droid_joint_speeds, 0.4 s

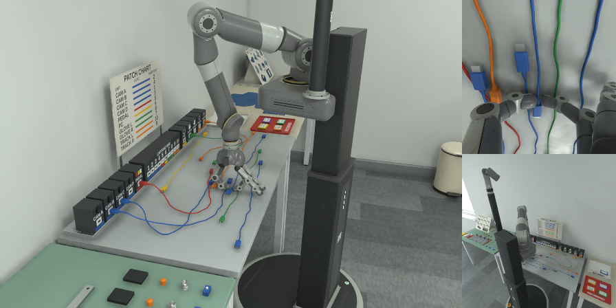R joints -49 65 -7 136 -25 -29 -109, 242 192 6, -7 8 -99, -98 -21 6, 5, tips 0 -16 158, 30 121 160, 0 13 160, -30 124 157. Torso joints 948. Base. Camera -506 1521 820, 45 -80 -40, -87 -50 1

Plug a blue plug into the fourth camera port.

[0.00, -0.02, 0.00, 0.01, -0.01, 0.01, 0.00, 1.00, 0.000, -0.003, 0.000, 0.000, 0.000, 0.000, 0.000, -0.005, 0.000, 0.000, 0.000, 0.000, 0.000, 0.000, 0.000, 0.000]
